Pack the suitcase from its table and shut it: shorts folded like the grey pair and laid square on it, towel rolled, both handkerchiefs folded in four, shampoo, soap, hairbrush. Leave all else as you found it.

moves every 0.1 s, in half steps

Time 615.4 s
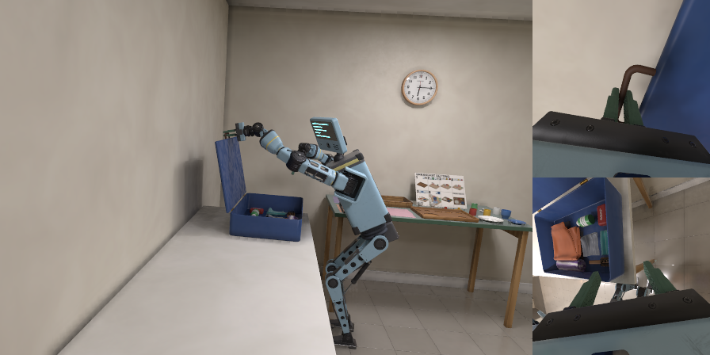C509 R557598934465584458492542590076e631581999 L437530837402517511517599498010e548562799

L500500500500500500497
hold
hold
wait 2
L511498498503500499500
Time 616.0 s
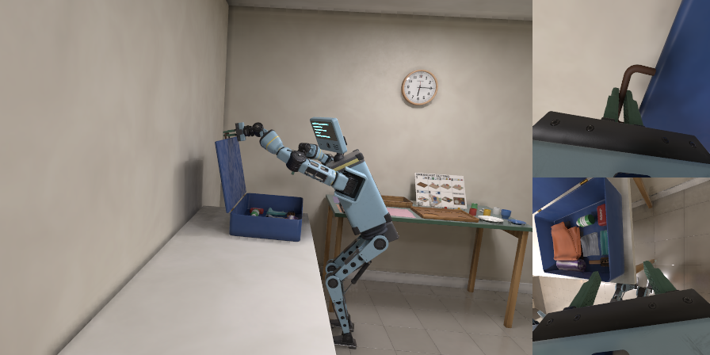C509 R557598934465584458492542590076e631581999 L437530837402517511517599497010e548562799

L524496497
L537494496
L547492495
L552494494502500497500e505504450
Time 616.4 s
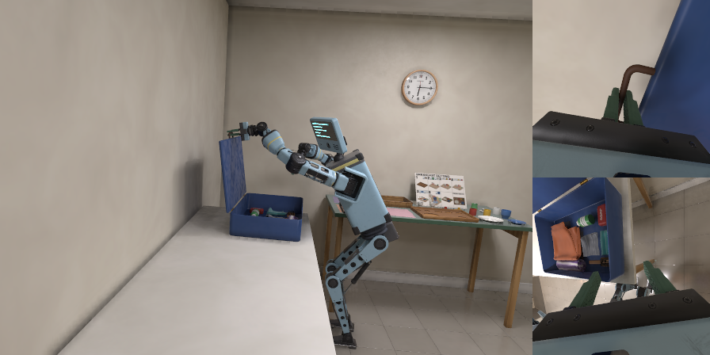C509 R557598934465584458492542590076e631581999 L443529836402517511517599497010e547565790

L553496492
L552498494503500495500
L552500494
L550502493502502494500
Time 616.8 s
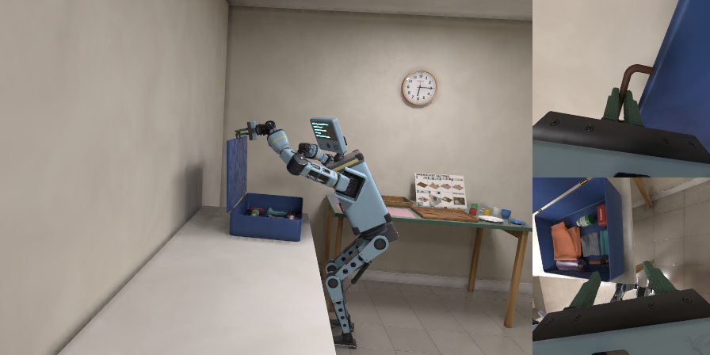C509 R557598934465584458492542590076e631581999 L457527835402519511519598497010e549565781

L550504493502502494500
L549506495502500494500
L549506495502500494500
L548508493503502492500
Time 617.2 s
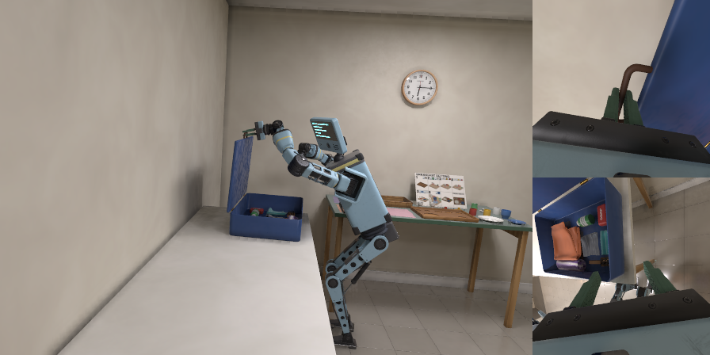C509 R557598934465584458492542590076e631581999 L468528833403522511522598496010e550566775

L548510493503502492500
L550512493501500491500
L548514493501500491500
L548516493502500489500
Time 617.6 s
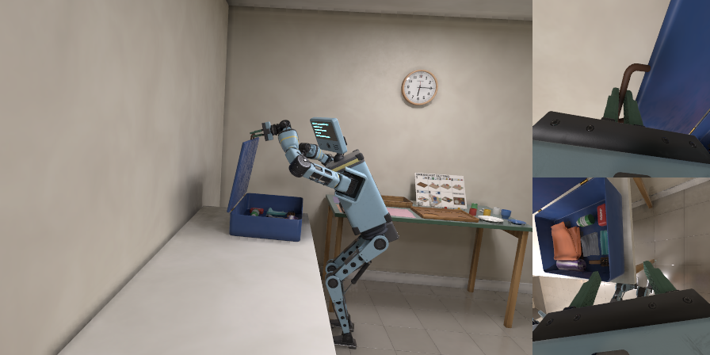C509 R557598934465584458492542590076e631581999 L480529832404526511526596496010e551566770

L548518493502500489500e509496479
L546518492502500489500
L545520494502500489500
L545522494502500489500
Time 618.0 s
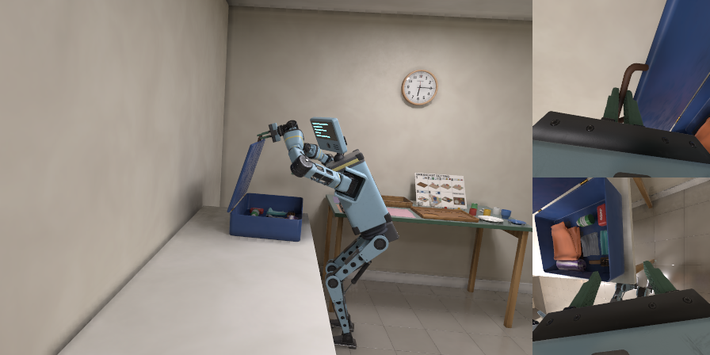C509 R557598934465584458492542590076e631581999 L491532831406532510532595495010e553565766

L545524494501502488500
L545524494501502488500
L543526493501500488500
L543526493501500488500
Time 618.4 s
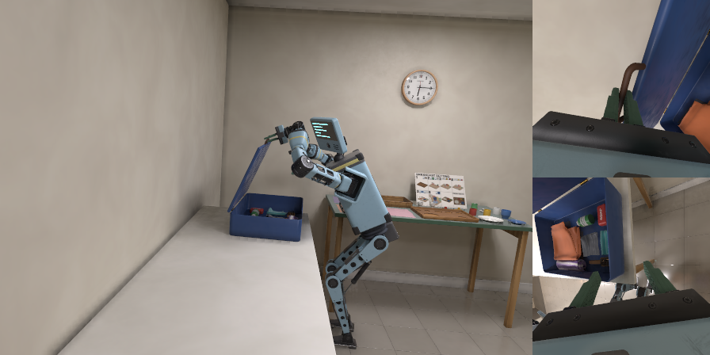C509 R557598934465584458492542590076e631581999 L502537829408538511538592494010e554565764

L541526493501500488500e512492482
L532522495502500489500e515486481
L522518496501500491500e512488486
L509512497
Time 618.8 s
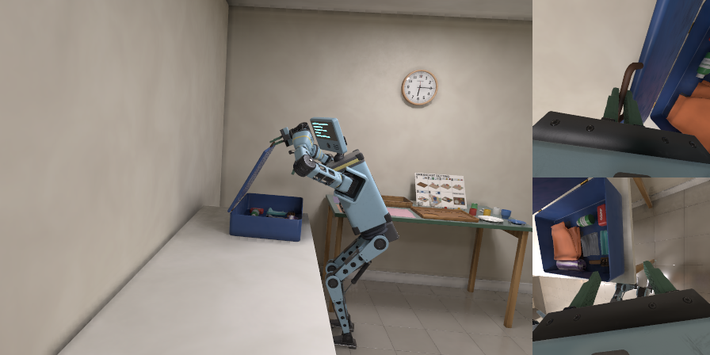C509 R557598934465584458492542590076e631581999 L511541828411544510544590494010e557563760

hold
hold
hold
L507504497501500496500e507492493
